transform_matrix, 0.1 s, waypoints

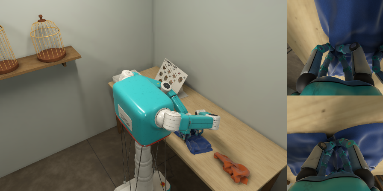R 461 -112 26, 1 1 -100, -84 -54 -1, 3, tips 0 -5 123, 11 0 123, 0 11 122, -12 0 124. L 338 -93 26, 1 0 -100, 78 63 1, 6, tips 0 11 118, 9 0 122, 0 -8 123, -10 0 121. Base. Camera -559 -982 1353, 41 70 -59, 85 -52 -2
right matrix: 0.539 -0.842 0.012 0.461 -0.842 -0.539 0.008 -0.112 -0.001 -0.014 -1.000 0.026; gripper: 0.003; thumb: 0.000 -0.005 0.123; index: 0.011 0.000 0.123; middle: 0.000 0.011 0.122; ring: -0.012 0.000 0.124
left matrix: -0.629 0.777 0.005 0.338 0.777 0.629 0.002 -0.093 -0.002 0.005 -1.000 0.026; gripper: 0.006; thumb: 0.000 0.011 0.118; index: 0.009 0.000 0.122; middle: 0.000 -0.008 0.123; ring: -0.010 0.000 0.121
base: 0.000 0.000 0.000

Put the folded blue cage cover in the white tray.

right matrix: 0.538 -0.843 0.012 0.460 -0.843 -0.538 0.007 -0.112 0.001 -0.014 -1.000 0.049; gripper: 0.001; thumb: 0.000 0.017 0.107; index: -0.020 0.000 0.100; middle: 0.000 -0.016 0.102; ring: 0.019 0.000 0.100
left matrix: -0.627 0.779 0.004 0.338 0.779 0.627 -0.002 -0.094 -0.005 0.002 -1.000 0.050; gripper: 0.000; thumb: 0.000 0.001 0.111; index: -0.020 0.000 0.100; middle: 0.000 0.023 0.098; ring: 0.018 0.000 0.101
